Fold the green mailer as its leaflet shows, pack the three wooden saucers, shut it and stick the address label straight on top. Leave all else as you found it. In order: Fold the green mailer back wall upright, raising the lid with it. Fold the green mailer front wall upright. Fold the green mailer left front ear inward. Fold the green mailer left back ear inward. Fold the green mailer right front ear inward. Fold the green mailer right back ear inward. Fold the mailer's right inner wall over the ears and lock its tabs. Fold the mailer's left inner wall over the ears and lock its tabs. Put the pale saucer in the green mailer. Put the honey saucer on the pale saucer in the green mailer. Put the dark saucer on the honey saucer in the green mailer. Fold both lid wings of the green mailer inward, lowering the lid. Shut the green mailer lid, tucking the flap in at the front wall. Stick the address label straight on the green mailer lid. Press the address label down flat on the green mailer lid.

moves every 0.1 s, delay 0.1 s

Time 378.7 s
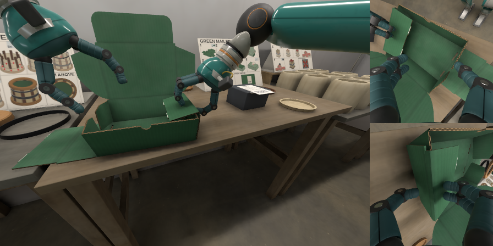C531 R504539336440580501422441480042t500470629i512528630m488529631e606493301 L456521320549587508436541435091t500555645i512447646m488447646e390445257 E485531

Ri500494500 L489504498490490487500t500502500i500498500m500498500e490513491
L488504498490490488500
L488504498491490488500i500498500m500498500
Ri500495501 L488504497491490487500t500501500
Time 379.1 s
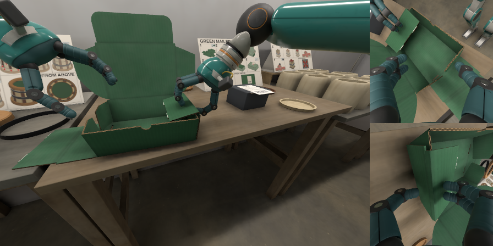C531 R504539336440580501422441480042t500470629i512528630m488529631e606493301 L451523318563577505455542421095t500557645i512445647m488445646e385451253 E485531

L488504497491490487500t500502500i500498500m500498500e490520489
L488504498490490487500e490523488
Ri500495500 L489504497490490488500t500502500i500498500m500498500e491524488
Ri500495500 L489505497491490488500e491523487
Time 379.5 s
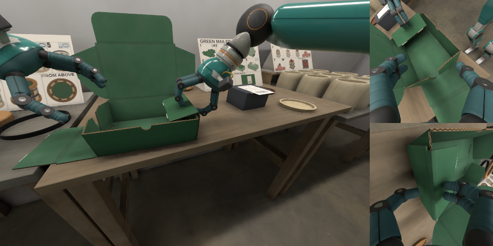C531 R504539336440580501422441480042t500470629i512529631m488529631e606493301 L447524317576565506476536410098t500558646i512443647m488443646e381459248 E485531

L489503497491490488500t500501500i500498500m500498500e492521486
Ri500495500 L488504497491490487500t500501500e493522486
Ri500495500 L489503497491490487500t500502500i500498500m500498500e494521486
L489505497490490487500e495522486
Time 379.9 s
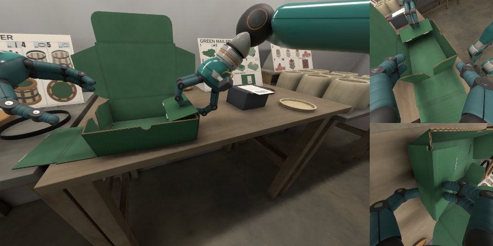C531 R504539336440580501422441480042t500470629i512529631m488529631e606493301 L442525316585551510496527404101t500559646i512442647m488442646e377468242 E485531

L489504497490490487500t500502500i500498500m500498500e495521485
L489504497491490487500m500499500e496520485
L489504496491490488500i500498500m500498500e496519483
L489504497491490488500t500501500i500499500m500499500e498520484
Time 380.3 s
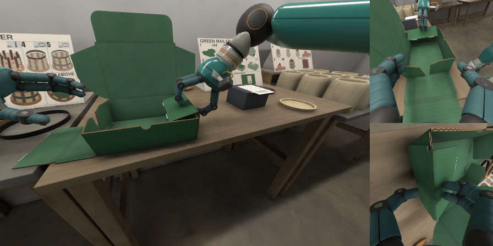C531 R504539336440580501422441480042t500470629i512529631m488529631e606493301 L438526314592536517514512402104t500561646i512440647m488440646e375477236 E485531

L489511499492492490500t500503500i500497500m500497500e501525488
L488520504495495493500e506530495
Ri500496500 L488530507t500505500i500495500m500495500e511535503
L487534510500499499500e515535508
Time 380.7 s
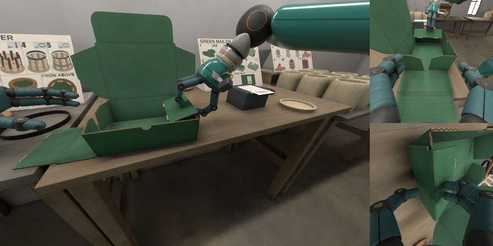C531 R504539336440580501422441480042t500470629i512529631m488529631e606493301 L433530314593527523524501403109t500564646i512438647m488438647e376487231 E485531

L490529509e514528509
L495516505
hold
Ri500496500
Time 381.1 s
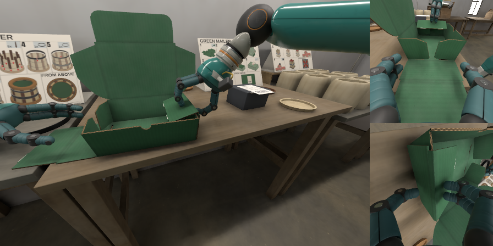C531 R504539336440580500422441480042t500470629i512529631m488529631e606493301 L429541317594526524525500403116t500567646i512434647m488434646e381498234 E485531

L500500500499500500500
hold
Ri500497499
hold
